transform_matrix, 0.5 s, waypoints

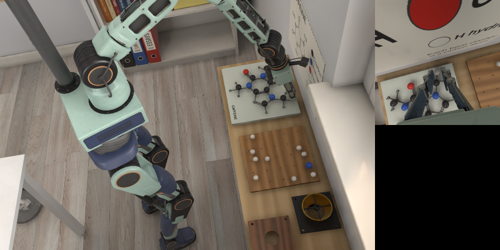R 614 -164 69, 27 -11 -96, -37 -93 0, 24. Base. Camera 30 -906 1260, 13 57 -81, 88 -44 -16
matrix: 0.886 -0.373 0.274 0.614 -0.357 -0.928 -0.109 -0.164 0.295 -0.001 -0.955 0.069; gripper: 0.024
base: 0.000 0.000 0.000

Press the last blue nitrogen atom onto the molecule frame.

matrix: 0.768 -0.567 0.299 0.568 -0.522 -0.824 -0.220 -0.250 0.371 0.013 -0.929 0.093; gripper: 0.030
